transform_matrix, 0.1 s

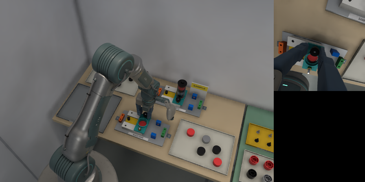R 501 -39 67, 0 0 -100, 19 -98 0, 35. Base. Camera -148 -421 1261, 50 35 -79, 55 -84 -2
matrix: 0.982 0.190 -0.005 0.501 0.190 -0.982 0.001 -0.039 -0.004 -0.002 -1.000 0.067; gripper: 0.035
base: 0.000 0.000 0.000

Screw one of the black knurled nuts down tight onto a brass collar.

matrix: 0.835 0.550 -0.006 0.507 0.550 -0.835 0.000 -0.039 -0.005 -0.003 -1.000 0.067
